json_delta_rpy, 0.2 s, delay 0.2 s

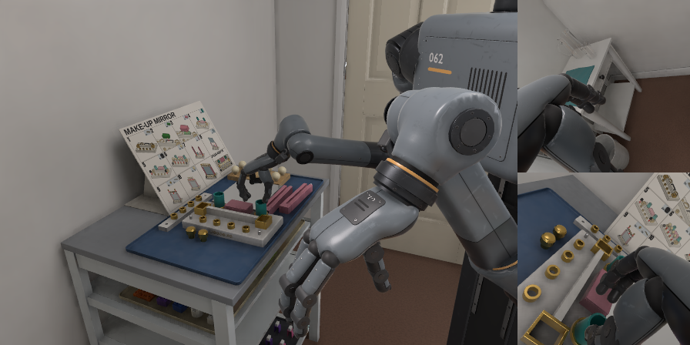R 387 -405 875, 3 0 -100, 77 -63 2, 39, tips 16 19 123, 26 75 125, 6 75 124, -13 41 62. L 452 204 1043, 0 0 -100, -100 0 0, 96, tips 17 13 122, 29 -106 123, 6 -107 125, -18 -107 121. Camera 627 522 1346, -24 -89 -38, -96 28 -4

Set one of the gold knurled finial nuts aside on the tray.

{"right": {"position": {"x": 43.3, "y": 1.7, "z": -2.1}, "rotation": {"roll": 0.3, "pitch": 0.5, "yaw": 7.9}, "grip": 0.36, "thumb": {"thumb_x": -0.3, "thumb_y": 0.0, "thumb_z": 0.0}, "ring": {"ring_x": 0.1, "ring_y": 0.5, "ring_z": -1.1}}}
